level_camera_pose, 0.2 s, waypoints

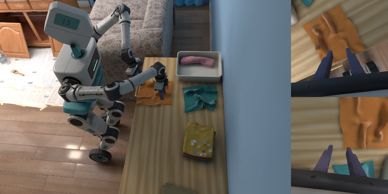R -39 1355 1028, 3 100 -1, 29 0 96, 40. L -177 1343 1150, 26 96 -5, -43 6 -90, 40. Base. Camera 1493, -9 79 60, 99 11 0
R490839507503600499529500596040 L456836538526596495457506410040 B500500500

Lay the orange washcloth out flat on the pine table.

R492841510504600499522500598040 L452838534527596495472503404040
